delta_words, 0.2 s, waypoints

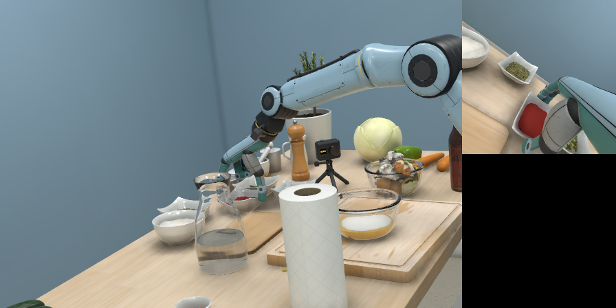R -32 519 1729, 0 100 -1, -86 0 51, 86, tips 18 5 148, 28 110 149, 7 109 149, -12 48 76, -25 47 68. Camera 557, -3 23 97, 99 12 0

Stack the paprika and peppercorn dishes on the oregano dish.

R up 15 close 15t501517500i499491500m500492499r500500496l501501498
